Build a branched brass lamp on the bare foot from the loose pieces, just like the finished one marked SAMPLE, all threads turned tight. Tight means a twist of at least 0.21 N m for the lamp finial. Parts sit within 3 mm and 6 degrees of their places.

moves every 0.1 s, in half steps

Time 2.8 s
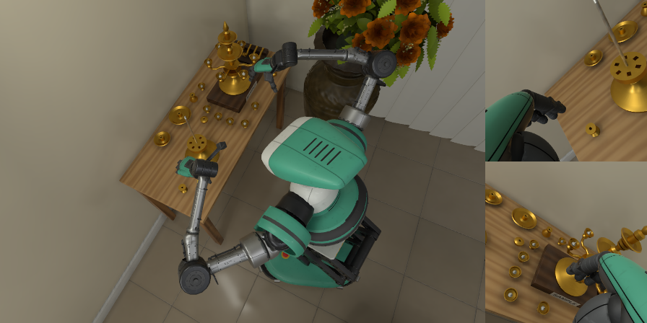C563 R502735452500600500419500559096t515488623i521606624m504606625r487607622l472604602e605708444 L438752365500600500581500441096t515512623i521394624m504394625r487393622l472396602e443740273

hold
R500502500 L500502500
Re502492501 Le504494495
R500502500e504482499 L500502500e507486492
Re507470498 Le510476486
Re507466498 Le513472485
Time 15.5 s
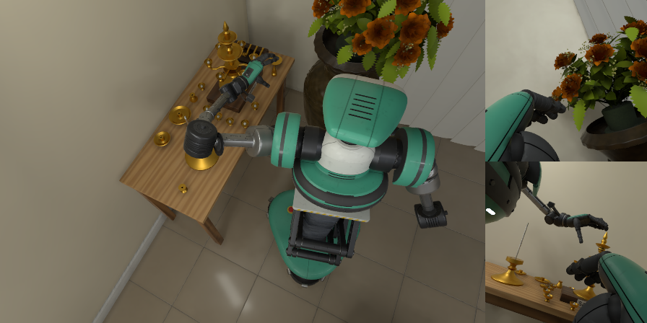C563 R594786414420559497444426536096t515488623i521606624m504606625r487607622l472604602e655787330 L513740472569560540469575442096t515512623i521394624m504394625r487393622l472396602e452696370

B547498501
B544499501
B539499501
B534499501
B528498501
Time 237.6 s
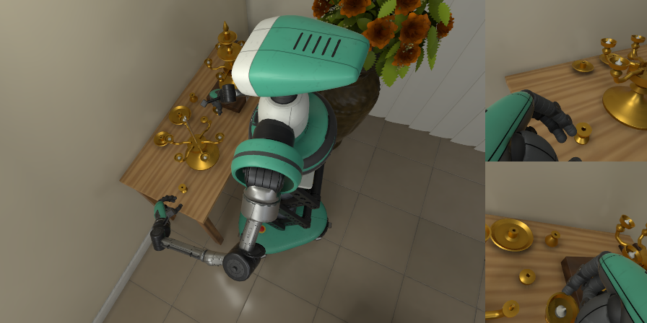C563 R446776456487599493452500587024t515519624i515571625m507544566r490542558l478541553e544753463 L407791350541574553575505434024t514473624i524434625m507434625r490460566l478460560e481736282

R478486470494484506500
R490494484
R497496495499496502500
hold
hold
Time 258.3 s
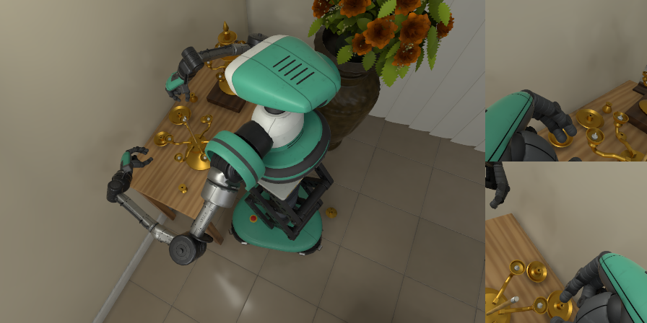C563 R423728435508599506401507511009t515530624i516564626m506544574r490540566l478539559e499717484 L384756388553566554560515421024t514473624i524434625m507434625r490460566l478460560e438736293

R496502480536498490500e467424479
R495502482538498491500e468426473
R497502482538500491500e470426468
R498502480538500491500e469428459
R498504480538500491500e471432453
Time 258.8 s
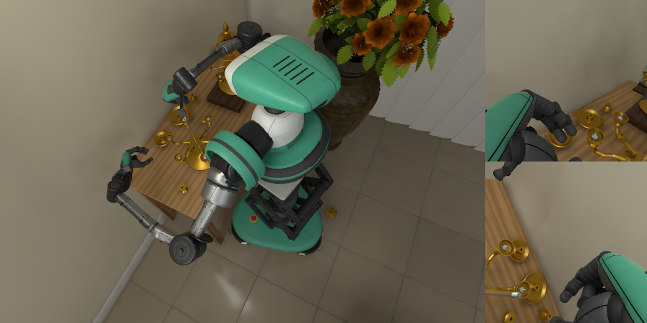C563 R422729431516591538402512514009t515530624i516564626m506544574r490540566l478539559e491698476 L384756388553566554560515421024t514473624i524434625m507434625r490460566l478460560e438736293

R497506482538500491500e474438450
R497504482538500491500e475438444
R499506483538500493500e477444439
R499506483538500493500e477462439
R496506484536502492500e475482438
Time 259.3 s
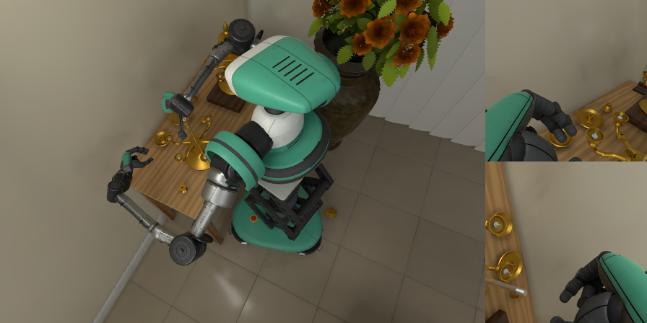C563 R422730428523572565403513519009t515530624i516564626m506544574r490540566l478539559e484684462 L384756388553565554560515421024t514473624i524434625m507434625r490460566l478460560e438736293

R496506484535502494500
R498508487531500495500e478506449
R499508489526500496500
R498508493520500498500
R499510496515500498500
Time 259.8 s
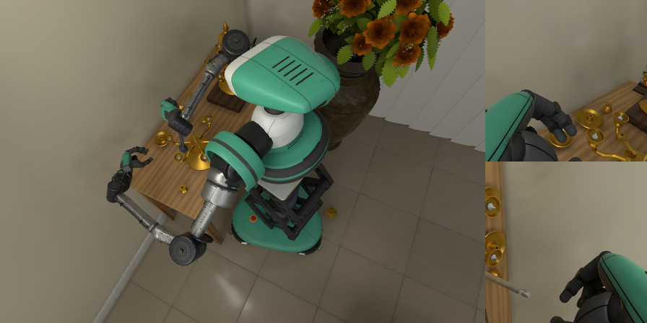C563 R421731426526554580403512523009t515530624i516564626m506544574r490540566l478539559e480684450 L384756388553566554560515421024t514473624i524434625m507434625r490460566l478460560e438736293

R501514496
R501516498e494522500
R500516500e494524506
R500518500e496524505
R500520500e497520503
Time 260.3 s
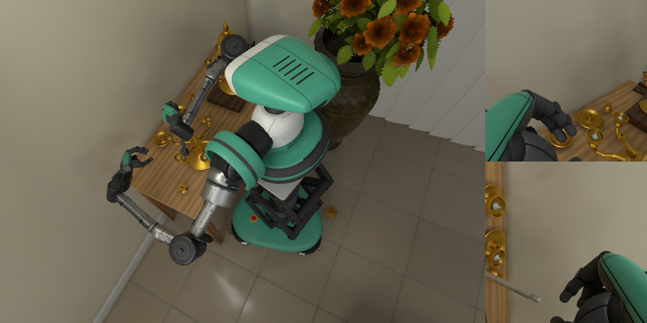C563 R421735426526553581403512523009t515530624i516564626m506544574r490540566l478539559e478688449 L384756388553566554560515421024t514473624i524434625m507434625r490460566l478460560e438736293

R501518498e497516501
R502510501e498506499
hold
hold
R500500500
hold
